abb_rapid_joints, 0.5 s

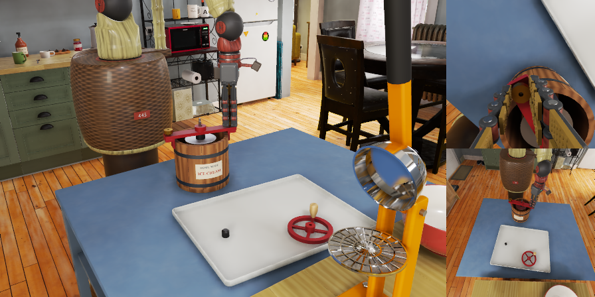R joints -19 20 40 92 0 29 147, 527 175 1048, -1 -1 -100, 79 -61 0, 24. Torso joints 454. Base. Camera 1517 -452 1435, -79 48 -38, 53 85 -3
MoveAbsJ [-19.3,19.7,40.1,91.7,-0.1,28.7,146.9], vmax, fine, tool0;
g_MoveTo 24.0;
Set_torso [454.1];
Set_base [0.0,0.0,0.0];

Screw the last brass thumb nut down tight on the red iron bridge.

MoveAbsJ [-19.2,19.7,40.2,91.7,0.2,28.7,163.9], vmax, fine, tool0;
g_MoveTo 39.0;
